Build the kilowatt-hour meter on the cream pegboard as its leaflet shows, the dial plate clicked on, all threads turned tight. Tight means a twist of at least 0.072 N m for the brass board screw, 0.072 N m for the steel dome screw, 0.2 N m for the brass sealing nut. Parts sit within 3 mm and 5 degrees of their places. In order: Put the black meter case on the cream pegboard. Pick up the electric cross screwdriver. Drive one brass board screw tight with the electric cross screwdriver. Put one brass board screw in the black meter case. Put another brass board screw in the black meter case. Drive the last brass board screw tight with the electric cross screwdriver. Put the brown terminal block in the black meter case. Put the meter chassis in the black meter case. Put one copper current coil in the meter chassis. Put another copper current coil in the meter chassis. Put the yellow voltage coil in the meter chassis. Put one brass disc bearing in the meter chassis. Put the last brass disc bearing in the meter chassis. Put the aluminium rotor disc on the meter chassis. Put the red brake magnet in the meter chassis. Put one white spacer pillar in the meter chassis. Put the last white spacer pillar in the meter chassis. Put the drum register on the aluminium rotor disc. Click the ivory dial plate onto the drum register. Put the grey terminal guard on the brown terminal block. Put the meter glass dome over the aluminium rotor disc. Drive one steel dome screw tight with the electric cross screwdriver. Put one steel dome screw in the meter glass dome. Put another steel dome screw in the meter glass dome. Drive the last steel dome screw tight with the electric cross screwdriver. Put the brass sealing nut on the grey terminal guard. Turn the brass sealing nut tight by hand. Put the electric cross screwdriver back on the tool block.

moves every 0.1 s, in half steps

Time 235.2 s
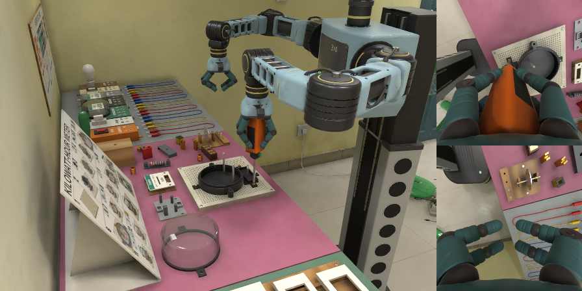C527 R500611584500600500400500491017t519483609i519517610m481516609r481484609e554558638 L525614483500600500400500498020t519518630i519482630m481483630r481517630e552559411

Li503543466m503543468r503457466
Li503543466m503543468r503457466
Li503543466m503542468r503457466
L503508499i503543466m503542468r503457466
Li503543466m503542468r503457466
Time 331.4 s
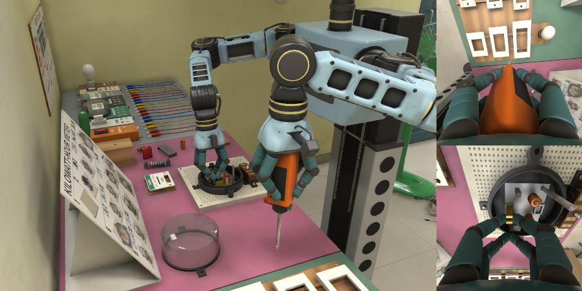C527 R496638480510598483592497538004t519490631i519511631m481506630r481494630e491571566 L527590388500600500403500474019t519518630i519482630m481483630r481517630e601558387

R501500503 Li502543468m503542470r503457468
R502502504 Li502543468m503542470r503457468
R502504504 Li502543467m503542469r503457468
Li502543467m503542469r503457468
Li502543468m503542470r503457468
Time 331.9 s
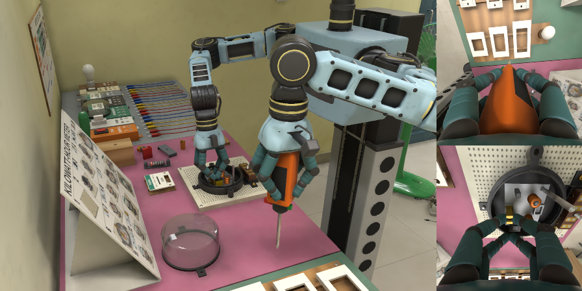C527 R496638481510598483592497538004t519490631i519511631m481506630r481494630e491572566 L528590388500600500403500474019t519518630i519482630m481483630r481517630e601558387

Li502543468m503542470r503457468
Li502543468m503542470r503457468
Li502543467m503542469r503457468
R501498503 Li502543467m503542469r503457468
Li502543467m503542469r503457468
Li502543468m503542470r502457468
Li502543468m503542470r502457468
Li502543467m503542469r502457468
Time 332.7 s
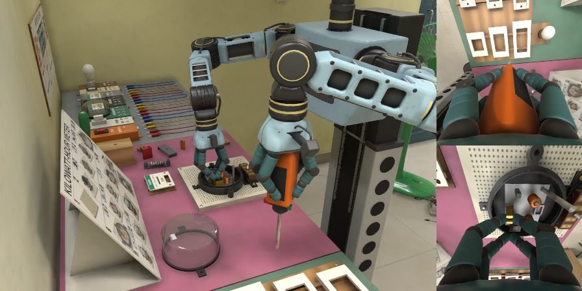C527 R495638481510598483592497538004t519490631i519511631m481506630r481494630e491571566 L527590388500600500403500474019t519518630i519482630m481483630r481517630e601558387

Rt500504498i500493497m500496498r500505498 Li502543467m503542469r502457468
Rt500501500i500500499m500499500r500499500 Li502543467m503542469r502457468
Rt500498500i500502500m500503500r500497500 Li502543468m503542470r502457468
Rt500496500i500504500m500505500r500495500 Li502543468m503542470r502457468
Rt500495500i500504500 Li502543467m503542469r502457468
Rt500497500 Li502543467m503542469r502457468
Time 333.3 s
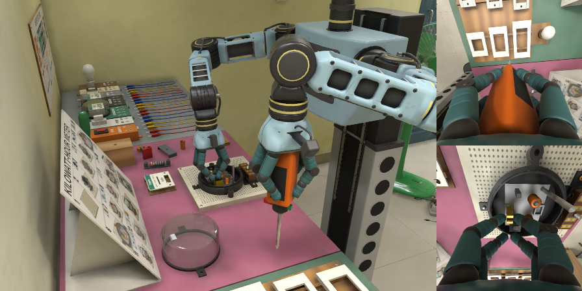C527 R495638481510598483592497538012t519486631i519515632m481510630r481490630e491572566 L527590388500600500403500474019t519518630i519482630m481483630r481517630e601558387

Ri500501500m500503501r500497501 Li502543467m503542469r502457468
Ri500499500m500503501r500497501 Li502543468m503542470r502457468
Rm500503501r500497501 Li502543468m503542470r502457468
Li502543467m503542469r502457468
Rm500502500r500498500 Li502543467m503542469r502457468
Li502543467m503542469r502457468
R503488502 Li502543468m503542470r502457468
R503468502 Li502543468m503542470r502457468
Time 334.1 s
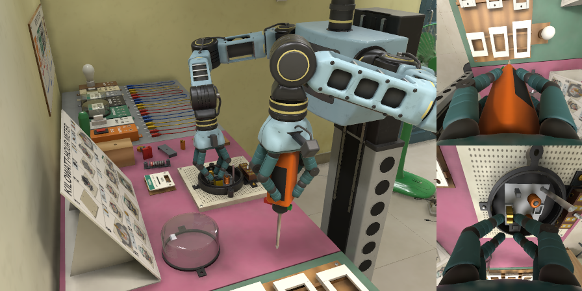C527 R496637481510598483592497538014t519485631i519515631m481515631r481485631e491571566 L527590388500600500403500474019t519518630i519482630m481483630r481517630e601558387

R496448517498490499500 Li502543467m503542469r502457468
R485432546496472499500 Li502543467m503542469r502457468
R474436577494450498500 Li502543467m503542469r502457468
R465452600491432496500 Li502543468m503542470r502457468
R461474609490422493500 Li502543468m503542470r502457468
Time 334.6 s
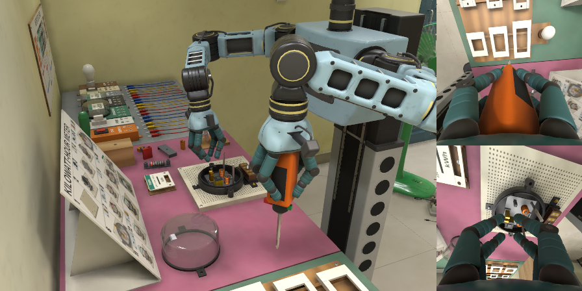C527 R492627491516597482580498560013t519485631i519515631m481515631r481485631e491567575 L527590388500600500403500474019t519518630i519482630m481483630r481517630e601558387

R461488609491416492500 Li502543467m503542469r502457468
R463498606492414490500 Li502543467m503542469r502457468
R465502600492412490500 Li502543467m503542469r502457468
R466504595494412488500 Li502543468m503542470r502457468
R467504594495412489500 Li502543468m503542470r502457468
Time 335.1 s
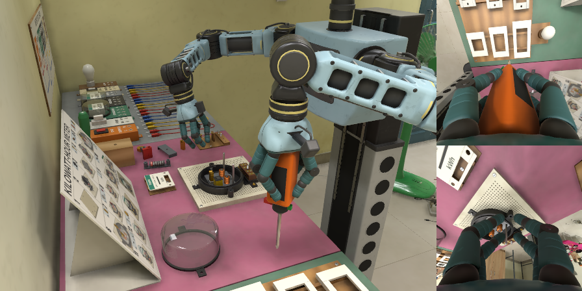C527 R484626510530595490534499594013t519485631i519515631m481515631r481485631e494569588 L527590388500600500403500474019t519518630i519482630m481483630r481517630e601558387

R468504592496412488500 Li502543467m503542469r502457468
R468504592499414487500 Li502543467m503542469r502457468
R468506592500414486500 Li502543467m503542469r502457468
R468506595502412487500 Li502543467m503542469r502457468
R467508596504412488500 Li502543468m503542470r502457468
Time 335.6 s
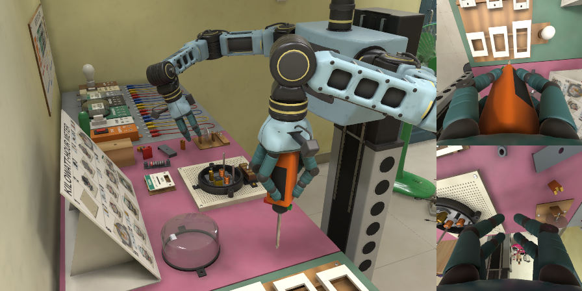C527 R478627528538592509477500597013t519485631i519515631m481515631r481485631e495569590 L527590388500600500403500474019t519518630i519482630m481483630r481517630e601558387

R465510603504412488500 Li502543468m503542470r502457468
R464516604505416489500e501494506 Li502543467m503542469r502457468
R466520605507422490500e504492512 Li502543467m503542469r502457468
R468528595507434493500 Li502543467m503542469r502457468
R476534576506448495500 Li502543467m503542469r502457468
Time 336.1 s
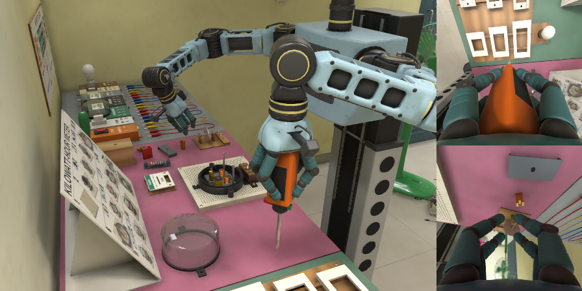C527 R471631547534589531432500573013t519485631i519515631m481515631r481485631e495568592 L527590388500600500403500474019t519518630i519482630m481483630r481517630e601558387

R484534552505464496500 Li502543467m502542469r502457468
Li502543467m502542469r502457468
R498512513 Li502543467m502542469r502457468
Li502543467m502542469r502457468
Li502543467m502542469r502457468
Li502543467m502542469r502457468
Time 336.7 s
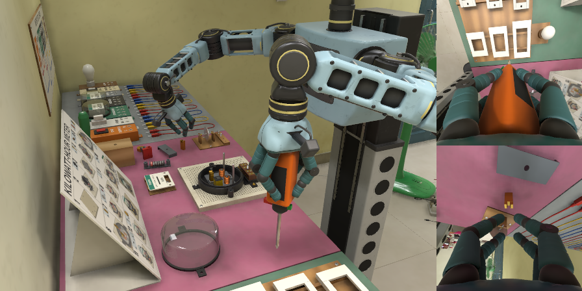C527 R469635552531588537424500565013t519485631i519515631m481515631r481485631e496569593 L527590388500600500403500474019t519518630i519482630m481483630r481517630e601558387

Li502543467m502542469r502457468
R502506501t500494500i500506500m500506500r500494500 Li502543467m502542469r502457468
R503520502 Li502543467m502542469r502457468
R503534502 Li502543467m502542469r502457468
R503542502m500502500r500498500 Li502543467m502542469r502457468
R503540502 Li502543467m502542469r502457468
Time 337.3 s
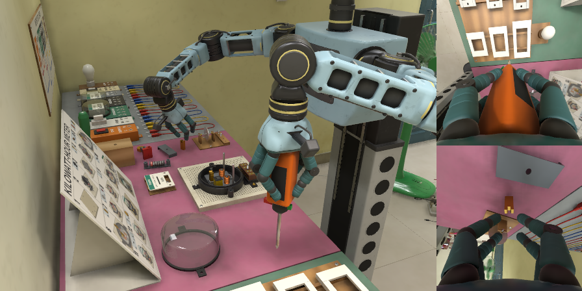C527 R469639552531588537424500565025t519479631i519520632m481520631r481479631e496571592 L527590388500600500403500474019t519518630i519482630m481483630r481517630e601558387

R503532502 Li502543467m502542469r502457468
R503520502 Li502543467m502542469r502457468
Li502543467m502542469r502457468
R501504503 Li502543467m502542469r502457468
Li502543467m502542469r502457468
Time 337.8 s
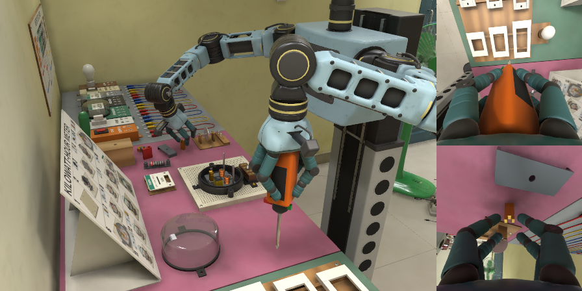C527 R470643552531588537424500565025t519479631i519521632m481521631r481479631e496572592 L527590388500600500403500474019t519518630i519482630m481483630r481517630e601558387

Li502543467m502542469r502457468
Li502543467m502542469r502457468
Li502543467m502542469r502457468
Rt500506500i500494500m500495500r500505500 Li502543467m502542469r502457468
Li502543467m502542469r502457468
Rt500506500i500494500m500495500r500505500 Li502543467m502542469r502457468
Rt500505500i500494500m500495500r500505500 Li502543467m502542469r502457468
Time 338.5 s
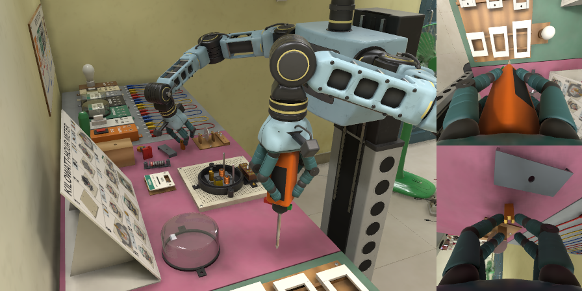C527 R469643552531588537424500565014t519485631i519516632m481516631r481484631e496572592 L527590388500600500403500474019t519518630i519482630m481483630r481517630e601558387

Rt500502500i500498500m500497500r500503500 Li502543467m502542469r502457468
Rt500504498i500494497m500496498r500505498 Li502543467m502542469r502457468
Rt500507497i500489495m500492497r500508497 Li502543467m502542469r502457468
Rt500508496i500487494m500491496r500509496 Li502543467m502542469r502457468
R502498501t500508497i500487495m500492497r500508497 Li502543467m502542469r502457468
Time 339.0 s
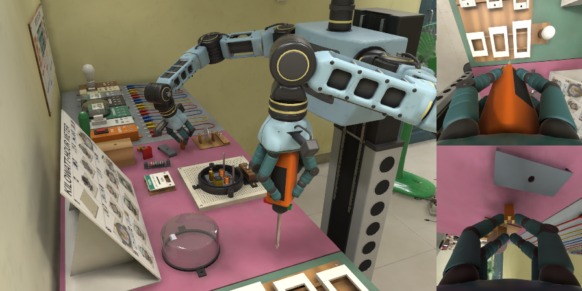C527 R469643552531588537424500565011t519487631i519514631m481507628r481493628e496572592 L527590388500600500403500474019t519518630i519482630m481483630r481517630e601558387

R502494501 Li502543467m502542469r502457468
R503480499500496500500 Li502543467m502542469r502457468
R504458498500492500500 Li502543467m502542469r502457468
R513440482500478500500 Li502543467m502542469r502457468
R528430456500456500500e489466480 Li502543467m502542469r502457468
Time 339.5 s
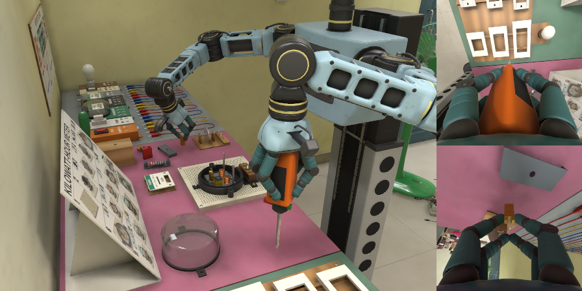C527 R470639552529588538421500562011t519487631i519514631m481507628r481494628e496571592 L527590388500600500403500474019t519518630i519482630m481483630r481517630e601558387

R541432431500434500500e481446460 Li502543467m502542469r502457468
R549442419500418500500e478436444 Li502543467m502542469r502457468e497496501
R551452416501412498500e480430437 Li502543467m502542469r502457468
R550460420501408498500e484438435 Li502543467m502542469r502457468
R547466425501408498500 Li502543467m502542469r502457468
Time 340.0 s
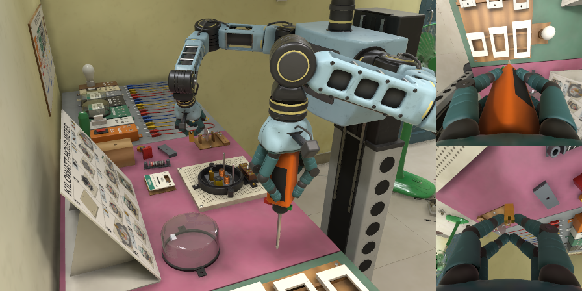C527 R478627536504588548400499509011t519487631i519514631m481507628r481494628e492559583 L527590388500600500403500474019t519518630i519482630m481483630r481517630e601558387

R546470430500408500500 Li502543467m502542469r502457468
R545474431500408500500 Li502543467m502542469r502457468
R544474433500408500500 Li502543467m502542469r502457468
R543476435500408500500 Li502543467m502542469r502457468
R543476435500408500500 Li502543467m502542469r502457468
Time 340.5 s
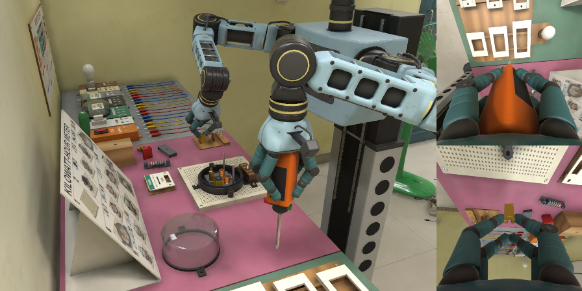C527 R486622522475587541414499449011t519487631i519514631m481507628r481494628e491554573 L527590388500600500403500474019t519518630i519482630m481483630r481517630e601558387

R542476436498408499500 Li502543467m502542469r502457468
R542476436499408497500 Li502543467m502542469r502457468
R541476434500408500500 Li502543467m502542469r502457468
R542478432500408500500 Li502543467m502542469r502457468
R545480429500408500500 Li502543467m502542469r502457468
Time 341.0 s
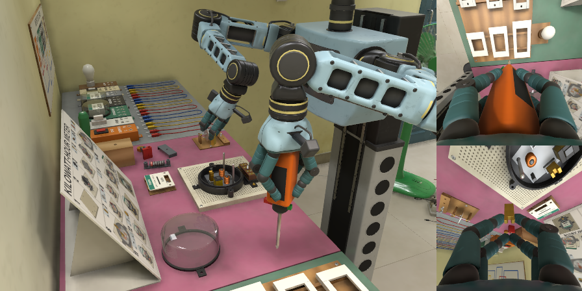C527 R493617508456587519460500408011t519487631i519514631m481507628r481494628e491550567 L527590388500600500403500474019t519518630i519482630m481483630r481517630e601558387

R544484426500408500500 Li502543467m502542469r502457468
R548494421500406500500 Li502543467m502542469r502457468
R550510418498406499500 Li502543467m502542469r502457468
R545538424498414499500 Li502543467m502542469r502457468
R533572445498430499500 Li502543467m502542469r502457468
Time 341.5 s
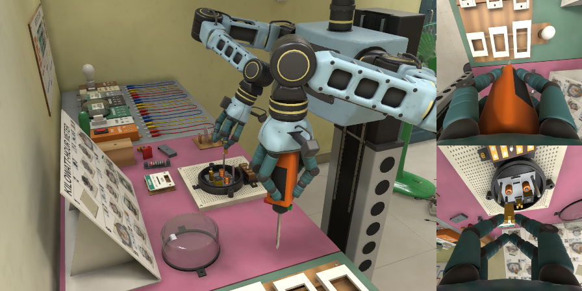C527 R502619492453588491520500402011t519487631i519514631m481507628r481494628e492548561 L528590388500600500403500474019t519518630i519482630m481483630r481517630e601558387

R520590468498452499500 Li502543467m502542469r502457468
R511590488498472499500 Li502543467m502542469r502457468
R506568499 Li502543467m502542469r502457468
R505542503 Li502543467m502542469r502457468
Li502543467m502542469r502457468
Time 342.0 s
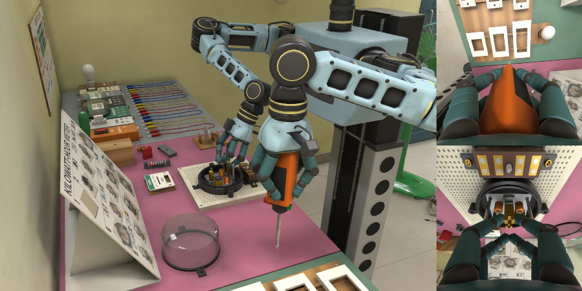C527 R504633488455588483536500407011t519487631i519514631m481507628r481494628e491555558 L527590388500600500403500474019t519518630i519482630m481483630r481517630e601558387

R502506504 Li502543467m502542469r502457468
Li502543467m502542469r502457468
Li502543467m502542469r502457468
Li502543467m502542469r502457468
R502500504497498501500 Li502543467m502542469r502457468
R505500506496494502500 Li502543467m502542469r502457468
